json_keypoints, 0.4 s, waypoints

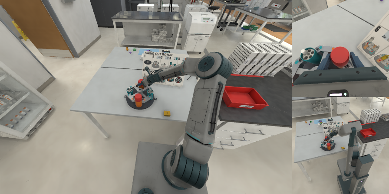R 648 264 113, 41 62 -67, 84 -55 0, 63. Base. Head 6 50. Camera 0 158 690, 64 7 -76, 11 -99 0
{"arm": {"points": [598.8, 189.6, 193.4, 612.9, 287.1, 113.4, 682.4, 241.7, 113.3]}, "base": [0.0, 0.0, 0.000], "head": [0.105, 0.871]}

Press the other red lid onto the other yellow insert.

{"arm": {"points": [596.2, 186.0, 222.7, 610.2, 283.7, 142.8, 679.7, 238.3, 142.6]}}
